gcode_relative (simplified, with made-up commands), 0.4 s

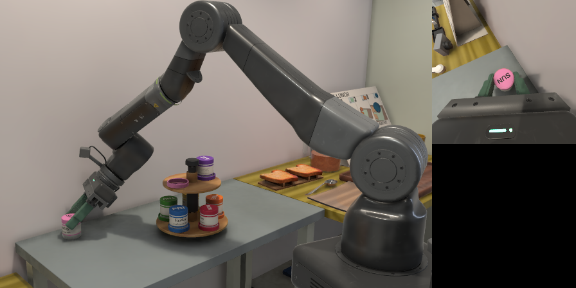R 577 482 839, 6 71 -71, 100 -9 0, 41. Camera -567 652 1309, 87 -42 -24, -43 -90 1

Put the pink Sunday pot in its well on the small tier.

G91 G1 X-15.0 Y-21.6 Z57.0 A-0.1 B0.1 C3.1 S37.3
